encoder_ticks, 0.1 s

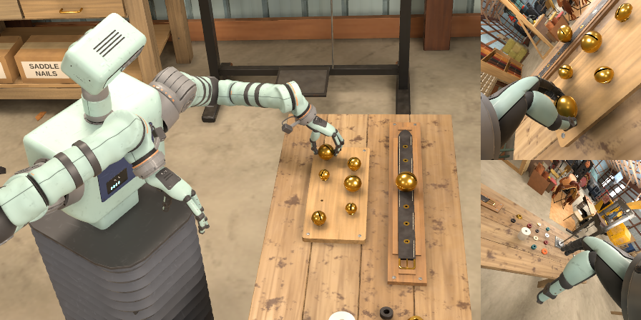R joints 125 74 -74 121 -121 106 -138, 437 -142 1178, 0 0 -100, 100 0 0, 81, tips 13 -10 103, 18 89 104, 3 90 105. L joints -22 48 33 124 67 -85 55, 324 526 843, 0 0 -100, -88 -47 0, 41, tips 13 -12 104, 18 -65 105, 3 -66 105. Torso joints 215. Base. Camera 1243 -840 2123, -53 58 -61, 79 61 -11
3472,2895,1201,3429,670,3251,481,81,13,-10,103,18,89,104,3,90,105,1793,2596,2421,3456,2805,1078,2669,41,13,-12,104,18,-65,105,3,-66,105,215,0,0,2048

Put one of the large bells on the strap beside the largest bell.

3472,2895,1201,3429,670,3251,481,81,13,-10,103,18,89,104,3,90,105,1791,2610,2433,3464,2824,1064,2684,27,13,-22,103,17,-58,104,3,-60,104,215,0,0,2048
